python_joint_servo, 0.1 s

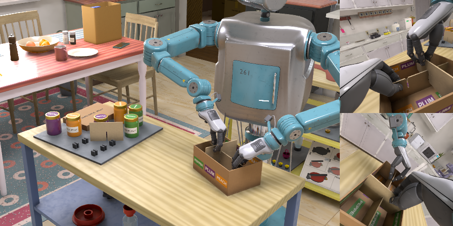R joints 92 27 -102 97 66 -39 26, 514 -3 108, 3 4 -100, 58 82 5, 0, tips 16 39 124, 21 50 126, 5 52 125. L joints 76 42 -91 89 90 -26 19, 545 88 77, -15 -46 -87, -88 47 -9, 0, tips 15 -40 124, 20 -53 125, 4 -54 125. Torso joints 301. Base. Camera 1831 510 854, -81 -43 -40, -47 88 1
right.servo_j([1.608, 0.465, -1.782, 1.688, 1.152, -0.681, 0.459])
right.gripper.move(0.000)
right.move_thumb(0.016, 0.039, 0.124)
right.move_index(0.021, 0.050, 0.126)
right.move_middle(0.005, 0.052, 0.125)
left.servo_j([1.330, 0.733, -1.585, 1.547, 1.568, -0.452, 0.323])
left.gripper.move(0.000)
left.move_thumb(0.015, -0.040, 0.124)
left.move_index(0.020, -0.053, 0.125)
left.move_middle(0.004, -0.054, 0.125)
torso.move(0.301)
base.move(0.000, 0.000, 0.000)

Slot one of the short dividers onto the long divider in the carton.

right.servo_j([1.603, 0.463, -1.783, 1.684, 1.151, -0.675, 0.452])
right.move_thumb(0.020, 0.067, 0.110)
right.move_index(0.019, 0.032, 0.118)
right.move_middle(0.005, 0.042, 0.120)
left.move_thumb(0.015, -0.049, 0.121)
left.move_index(0.020, -0.048, 0.123)
left.move_middle(0.004, -0.052, 0.124)
